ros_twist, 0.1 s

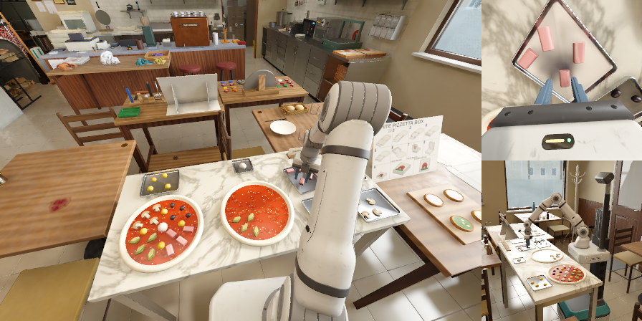R 560 -193 895, 0 0 -100, -48 -88 0, 37. Base. Camera 7 143 1535, 74 -7 -67, -9 -100 0

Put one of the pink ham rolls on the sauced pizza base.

twist: {linear: {x: -0.005, y: -0.015, z: -0.002}, angular: {x: 0.00, y: 0.00, z: -0.09}}
gripper: {position: 0.037}
cmd_vel: {linear: {x: 0.000, y: 0.000}, angular: {z: 0.00}}
